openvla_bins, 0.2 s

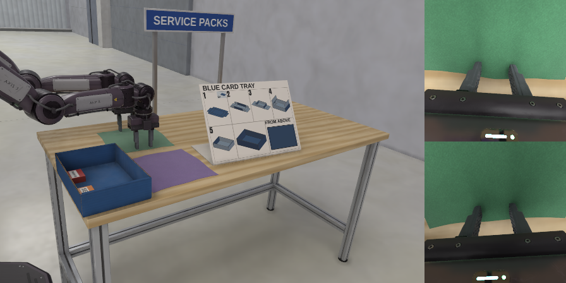R -270 13 1321, -6 93 37, 85 -14 51, 45. L -379 -60 1484, -6 93 37, -85 14 -51, 45. Base. Camera 533, 7 -93 -37

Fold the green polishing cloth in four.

128 128 128 128 128 128 95 127 129 128 128 128 128 104 128 128 128
